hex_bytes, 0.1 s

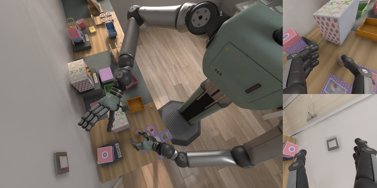R -183 559 88, -44 21 -87, -38 -92 -3, 126, tips 0 -75 145, 23 74 147, 0 74 147, -23 74 147. L -35 907 70, -74 58 34, 58 29 76, 60, tips 0 40 145, 23 -38 147, 0 -38 147, -23 -38 147. Base. Camera 1003, -1 92 39, 100 1 0

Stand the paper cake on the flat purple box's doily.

8078017F98008008000008008008008008008008008008008008008007D68F47BA80080080085D800800800800800800800800800800800800800800800
